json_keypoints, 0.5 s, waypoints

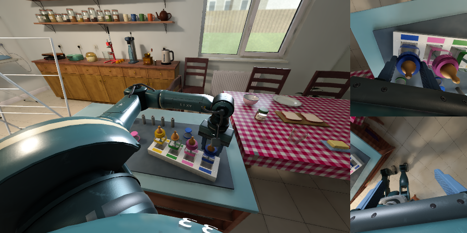R 393 -276 476, 0 0 -100, 0 -100 0, 110. L 408 186 140, 1 0 -100, -23 97 0, 50. Base. Head 46 36. Camera 90 63 532, 56 58 -59, 72 -69 0
{"right": {"points": [392.5, -276.4, 596.0, 392.5, -211.3, 476.1, 392.5, -341.3, 476.0]}, "left": {"points": [407.8, 185.3, 260.3, 400.4, 219.8, 140.4, 416.6, 151.5, 140.2]}, "base": [0.0, 0.0, 0.000], "head": [0.805, 0.629]}

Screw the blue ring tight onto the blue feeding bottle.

{"right": {"points": [392.6, -276.3, 596.0, 392.6, -211.2, 476.0, 392.6, -341.2, 475.9]}, "left": {"points": [407.8, 185.1, 259.1, 432.0, 208.4, 139.3, 385.3, 162.8, 138.8]}}
